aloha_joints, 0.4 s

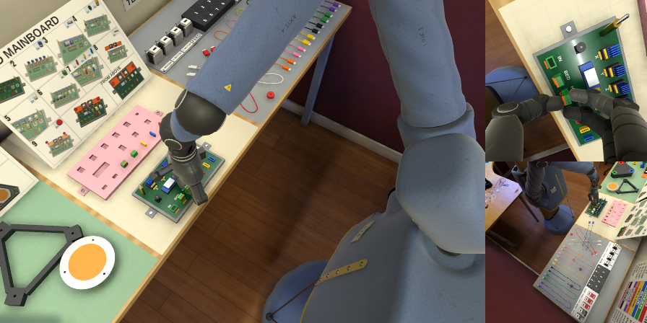R joints 145 7 -128 122 -40 32 -135, 571 56 770, 3 -2 -100, 91 -42 3, 1, tips 0 -14 159, 15 13 161, -15 6 158. Torso joints 319. Base. Camera 233 352 1618, 27 -44 -85, -83 -56 3
[2.534, 0.128, -2.226, 2.131, -0.704, 0.562, -2.352, 0.01, 0.000, -0.014, 0.159, 0.015, 0.013, 0.161, -0.015, 0.006, 0.158, 0.319, 0.000, 0.000, 0.000]

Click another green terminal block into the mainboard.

[2.530, 0.144, -2.234, 2.151, -0.680, 0.516, -2.442, 0.00, 0.000, 0.001, 0.150, 0.015, -0.004, 0.151, -0.015, -0.002, 0.153, 0.319, 0.000, 0.000, 0.000]
